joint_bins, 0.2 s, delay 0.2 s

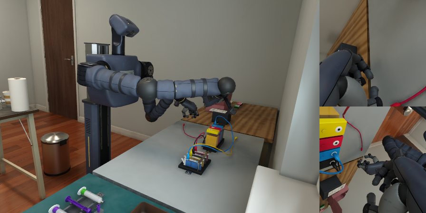R joints 84 2 -71 38 -47 94 -13, 590 115 238, 2 97 -23, -85 -10 -51, 6, tips 18 32 107, 18 63 108, 6 44 75, -10 40 66, -21 39 59. L joints 2 14 -8 140 -25 -114 12, 384 315 60, -12 35 -93, -91 -40 -4, 6, tips 18 -32 106, 18 -62 108, 7 -44 74, -10 -41 66, -21 -39 60. Torso joints 605. Base. Camera 858 -922 469, -48 84 -25, 86 51 6

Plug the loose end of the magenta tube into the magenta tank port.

128 128 128 127 128 129 127 18 128 128 128 128 128 128 128 128 128 128 128 128 128 128 128 106 129 127 128 125 146 139 17 128 128 128 128 128 128 128 128 128 128 128 128 128 128 128 128 128 128 128
